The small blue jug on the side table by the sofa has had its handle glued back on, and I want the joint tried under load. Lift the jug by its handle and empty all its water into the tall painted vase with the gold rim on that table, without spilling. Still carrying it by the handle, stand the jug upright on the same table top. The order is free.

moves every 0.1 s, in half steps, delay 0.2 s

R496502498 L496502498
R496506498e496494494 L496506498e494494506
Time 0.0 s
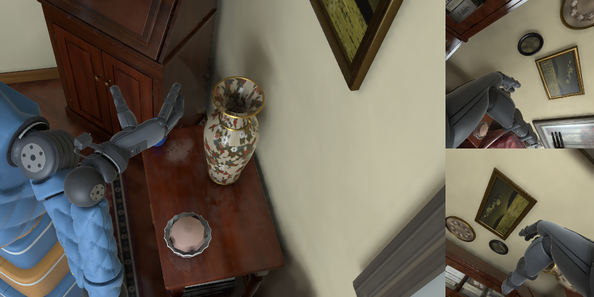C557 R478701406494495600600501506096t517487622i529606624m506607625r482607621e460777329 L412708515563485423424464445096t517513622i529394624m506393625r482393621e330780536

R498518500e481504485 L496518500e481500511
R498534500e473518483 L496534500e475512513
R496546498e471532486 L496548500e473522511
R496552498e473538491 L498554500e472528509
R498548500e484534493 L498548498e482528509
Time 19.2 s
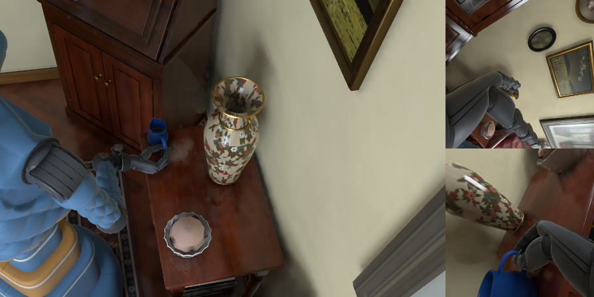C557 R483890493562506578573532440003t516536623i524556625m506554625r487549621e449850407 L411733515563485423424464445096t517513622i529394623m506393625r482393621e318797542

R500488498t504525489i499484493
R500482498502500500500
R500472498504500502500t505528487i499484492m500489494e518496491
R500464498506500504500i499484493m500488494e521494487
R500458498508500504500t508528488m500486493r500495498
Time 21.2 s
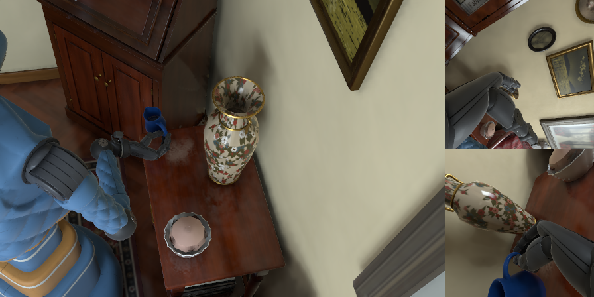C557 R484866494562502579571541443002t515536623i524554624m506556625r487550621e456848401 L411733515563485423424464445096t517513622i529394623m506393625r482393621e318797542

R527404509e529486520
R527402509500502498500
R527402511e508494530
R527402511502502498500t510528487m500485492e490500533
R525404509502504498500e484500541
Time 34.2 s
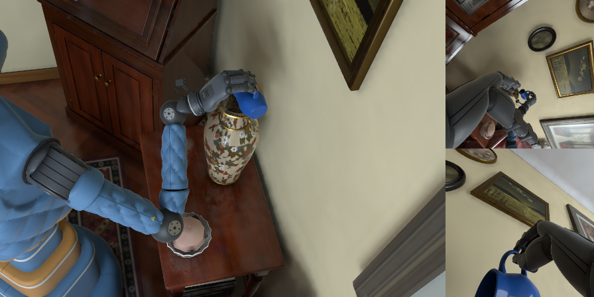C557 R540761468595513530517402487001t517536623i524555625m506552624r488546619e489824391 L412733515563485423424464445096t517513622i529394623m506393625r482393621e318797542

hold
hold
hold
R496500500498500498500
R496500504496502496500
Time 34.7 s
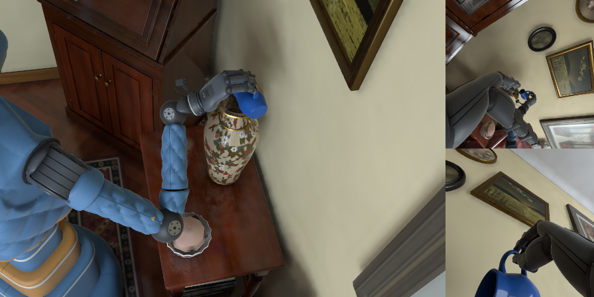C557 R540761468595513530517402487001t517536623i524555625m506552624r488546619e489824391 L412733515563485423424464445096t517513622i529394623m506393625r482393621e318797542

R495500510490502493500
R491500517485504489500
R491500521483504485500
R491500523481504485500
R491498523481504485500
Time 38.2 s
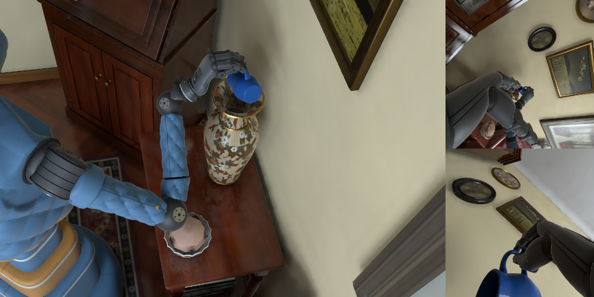C557 R533760483597501523498401510001t516537623i524555625m506553624r488546619e490822399 L412733515563485423424464445096t517513622i529394623m506393625r482393621e318797542

R486496501533498514500
R482498503533496514500
R478498503531496514500t502526489m500489494
R472500504531494516500
R466500504531490516500
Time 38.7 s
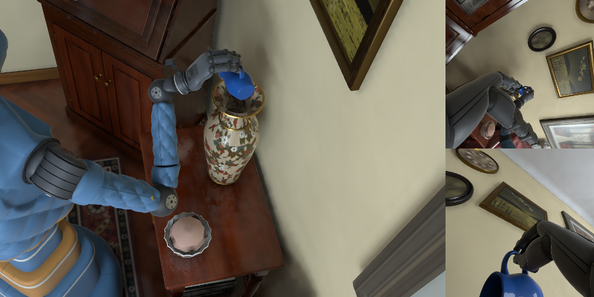C557 R529759484596507526512403479001t515537623i524555624m506554624r488546619e483828412 L411733515563485423424464445096t517513622i529394623m506393625r482393621e318797542

R464502504529488516500
R464502504529488516500
R464502504531486516500
R462502506531486516500
R464504506529488518500e472502540
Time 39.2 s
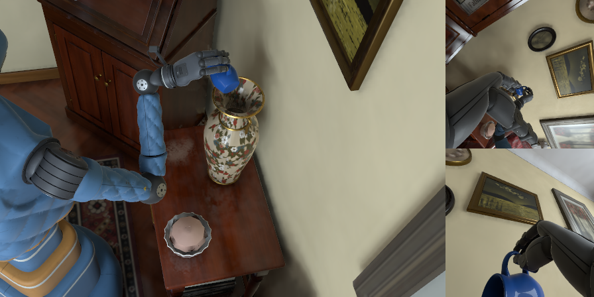C557 R521760486592513537530416455001t515536623i524554624m506554624r488546619e475832423 L411733515563485423424464445096t517513622i529394623m506393625r482393621e318797542

R464504506529488516500e474500537
R464510504529488516500e481498527
R466518504529490518500e489496519
R472540504529492520500t504527488e488504505
R476566503527494521500e489514489
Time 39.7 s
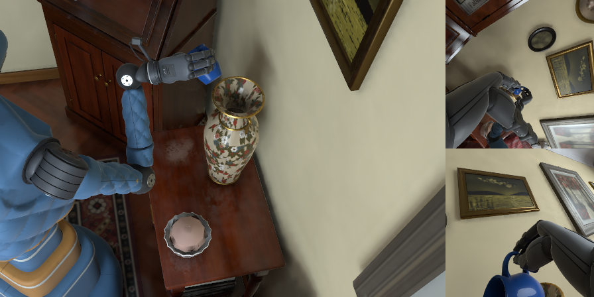C557 R511761488584515552549437439001t515536623i524554624m506554624r487546620e467834431 L411733515563485423424464445096t517513622i529394623m506393625r482393621e318797542

R480588501523496523500e477526479
R482596501521496523500e461534476
R482602501523496525500e450536473
R482604501523496525500t505527488i499485493r500497499e448534471
R482604503523498525500e450530471
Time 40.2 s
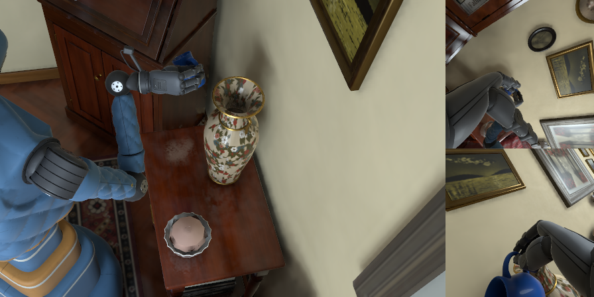C557 R505780490578518561562465430002t515536623i524554624m506554624r487547620e460840427 L411733515563485423424464445096t517513622i529394623m506393625r482393621e318797542

R482604503521498525500e458524470
R482602501523498525500r500498499e482516465
R482602501523498523500e486514463
R484602501523496523500e478514463
R484604501523496525500e488510463
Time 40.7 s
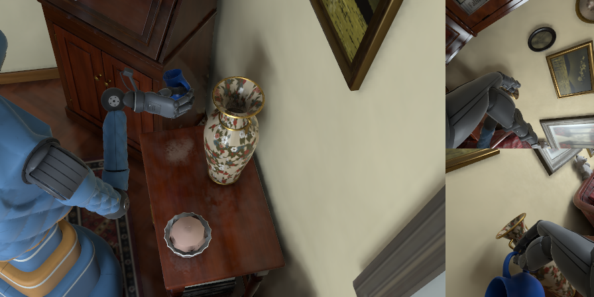C557 R500808491571521567569495428002t515536623i524554624m506554624r487547620e449848416 L411733515563485423424464445096t517513622i529394623m506393625r482393621e318797542

R484604501521498525500e508502464
R484602501519498523500t506527488m500487493r500497498e510500467
R486600499517498517500e496504470
R490598497513500511500e485506475
R490596495506502508500t507527488r500496498e483506481
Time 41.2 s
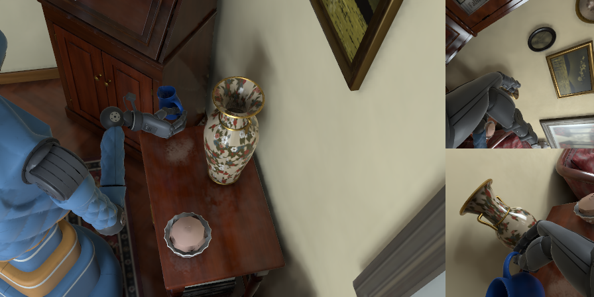C557 R495836492565521573569524432002t515536623i524554624m506554624r487548621e447850404 L411733515563485423424464445096t517513622i529394623m506393625r482393621e318797542

R492594492504502506500
R494594492502502504500
R494592494502502502500e490502497
R492586494502502502500e510498503
R494574494502502502500e516496507
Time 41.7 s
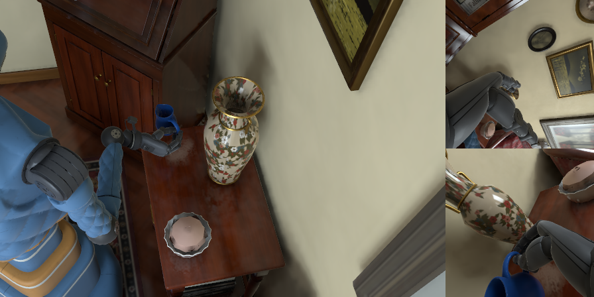C557 R493862491565521573566532432002t516536623i524554624m506554624r487547620e443852399 L411733515563485423424464445096t517513622i529394623m506393625r482393621e318797542

R498552496
R498528496
R498510498
R498504498500500502500
hold
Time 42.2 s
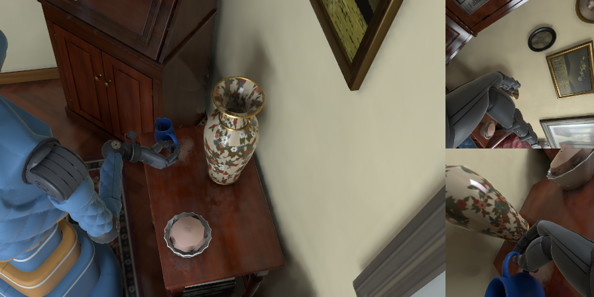C557 R492879491565520573565533432002t516536623i524554624m506554624r487547620e444851400 L411733515563485423424464445096t517513622i529394623m506393625r482393621e318797542

R500500498502500502500
Rt508527488i499486494r500496497
R500504498502500502500
R500510498502500504500
R500518496504500504500
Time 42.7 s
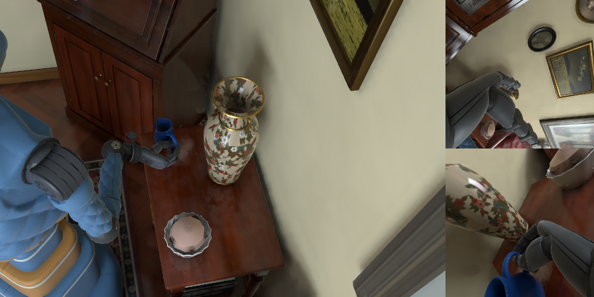C557 R492879491565521573565534432002t516536623i524554624m506554624r487547620e444851399 L411733515563485423424464445096t517513622i529394623m506393625r482393621e318797542

R500524496506500506500
R500526498508500506500m500489494r500498499
R500526498506500506500
R500520498504500504500
R500516498
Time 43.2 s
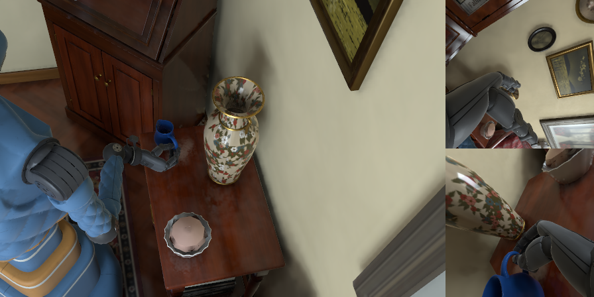C557 R492884490564520574564539434002t517536623i524554624m506553624r488546619e443852399 L411733515563485423424464445096t517513622i529394623m506393625r482393621e318797542

R500514498
R500514498
R500510498
R500506498
hold
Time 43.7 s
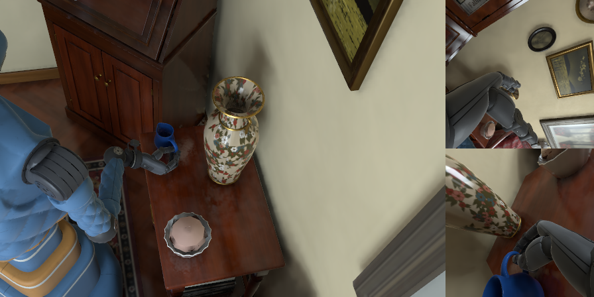C557 R492889490564520574563541434002t517536623i524554624m506553624r487546619e442852400 L411733515563485423424464445096t517513622i529394623m506393625r482393621e318797542

hold
hold
hold
hold
R502500500
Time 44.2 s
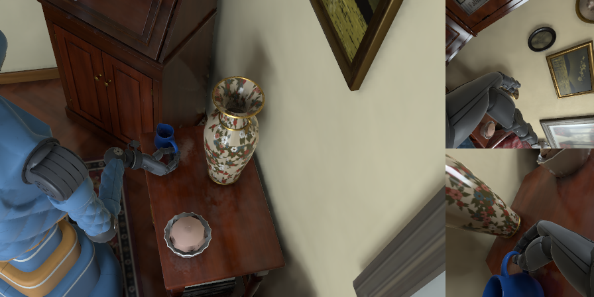C557 R492889490564520574563541434002t517536623i524554624m506553624r487546619e442852400 L411733515563485423424464445096t517513622i529394623m506393625r482393621e318797542

hold
hold
hold
Rt503515495i500493497m500494497r500499500
Rt500499500i500499500m500499500r500500501
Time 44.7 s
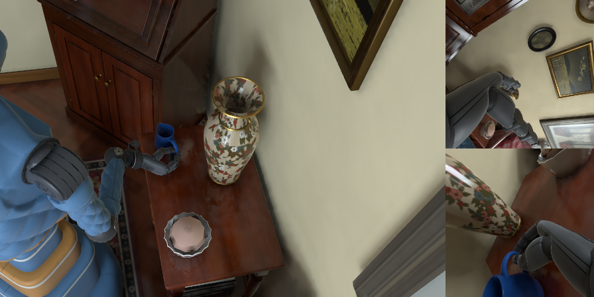C557 R493889490564520574563541434002t517536623i524554624m506553624r487546619e442852400 L411733515563485423424464445096t517513622i529394623m506393625r482393621e318797542

Ri500501500m500501500r500501500
R498502498500500500500t501499500i500502500m500501500r500502500
Rt501499500i500502500m500502500r500503499
Rt501498500i500503500m500502500r500503500
R500502498t500493500i501509500m500509500r499513501
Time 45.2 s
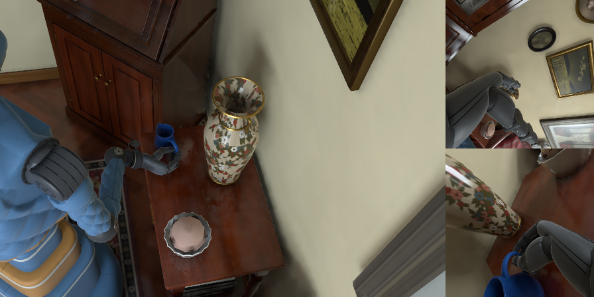C557 R493889490564520574563541434006t516533624i524556625m506555624r487547619e442852400 L411733515563485423424464445096t517513622i529394623m506393625r482393621e318797542

Rt500491500i501512500m500514500r498517502
Rt500494500i501509500m500510500r499514501
Rr499510501
hold
hold
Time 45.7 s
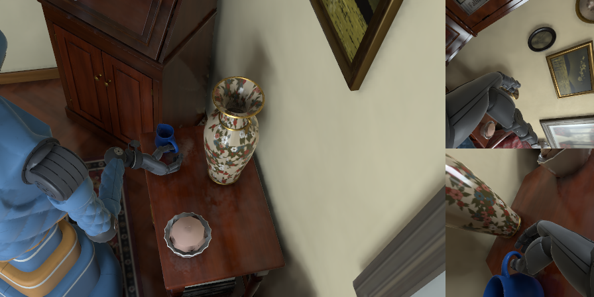C557 R492889490564520574563541434027t517525624i525568625m506568624r486564620e442852400 L411733515563485423424464445096t517513622i529394623m506393625r482393621e318797542

hold
hold
hold
hold
hold
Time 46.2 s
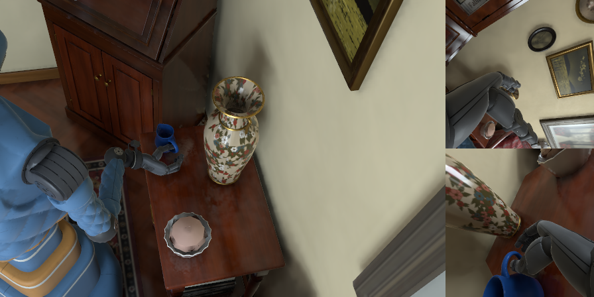C557 R492889490564520574563541434028t517524624i526569625m506569624r485569621e442852400 L411733515563485423424464445096t517513622i529394623m506393625r482393621e318797542

hold
R498502496
R496502494
R489502489
R483502481e501500484
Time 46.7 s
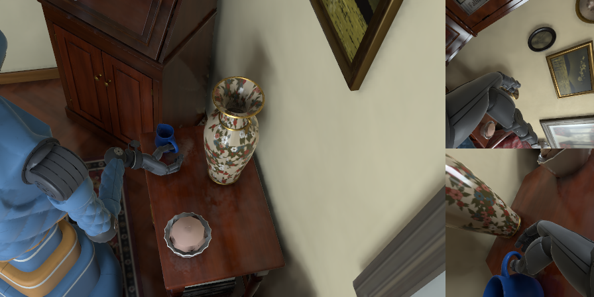C557 R492889490564520574563541434028t517524624i526569625m506569624r485569621e442852400 L411733515563485423424464445096t517513622i529394623m506393625r482393621e318797542

R479500473
R474500469
R470496464
R468488460
R470474458
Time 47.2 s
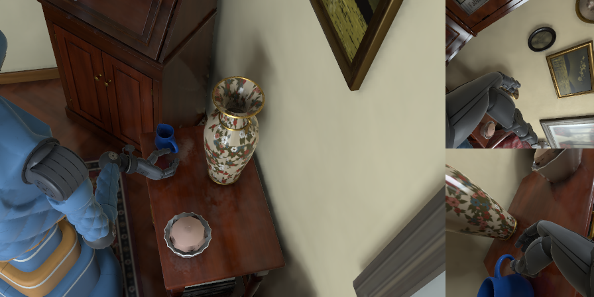C557 R488889485564520574563541434028t517524624i526569625m506569624r485569621e441852395 L411733515563485423424464445096t517513622i529394623m506393625r482393621e318797542

R476456457
R482444459e506492454
R486438461e508490458
R488446467e504492466
R491464476
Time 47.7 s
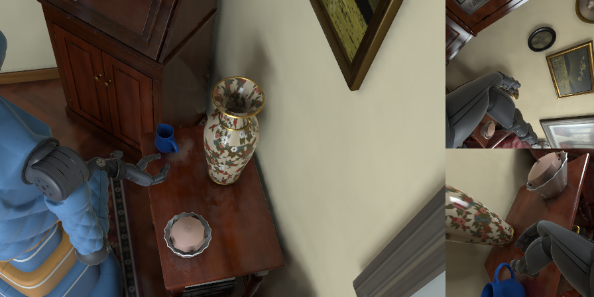C557 R480880474564520574563541434028t517524624i526569625m506569624r485569621e439851382 L411733515563485423424464445096t517513622i529394623m506393625r482393621e318797542

R495482486
hold
R500500498
hold
hold
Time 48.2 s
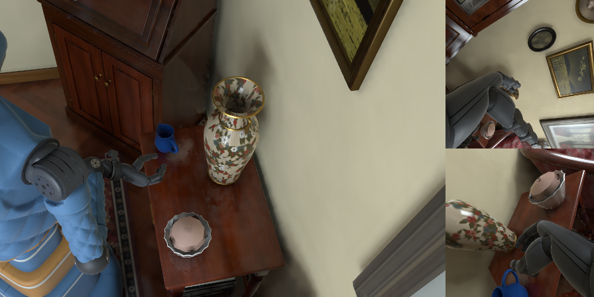C557 R479871468564520574563541434028t517524624i526569625m506569624r485569621e439849376 L411733515563485423424464445096t517513622i529394623m506393625r482393621e318797542

hold
hold
hold
hold
hold
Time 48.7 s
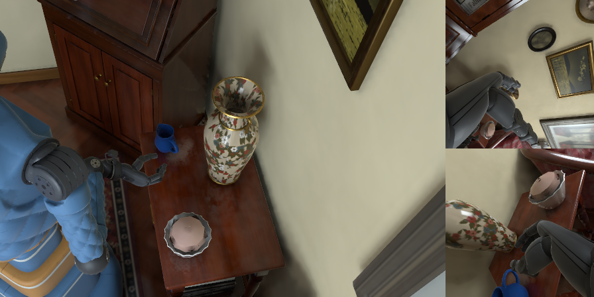C557 R478871468564520574563541434028t517524624i526569625m506569624r485569621e439849376 L411733515563485423424464445096t517513622i529394623m506393625r482393621e318797542

hold
hold
hold
hold
hold
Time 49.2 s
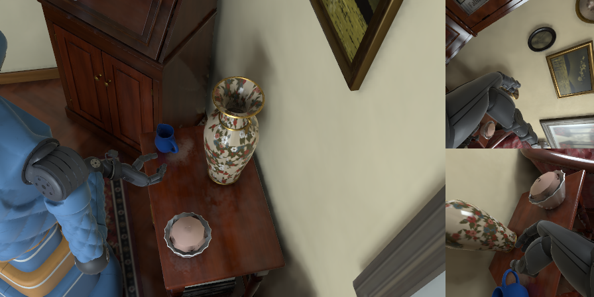C557 R478871468564520574563541434028t517524624i526569625m506569624r485569621e439849376 L411733515563485423424464445096t517513622i529394623m506393625r482393621e318797542

hold
hold
hold
hold
hold
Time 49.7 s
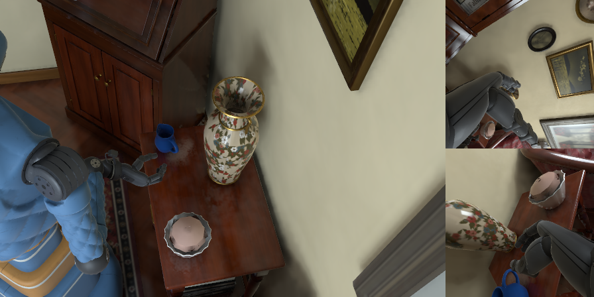C557 R478871468564520574563541434028t517524624i526569625m506569624r485569621e439849376 L411733515563485423424464445096t517513622i529394623m506393625r482393621e318797542

done
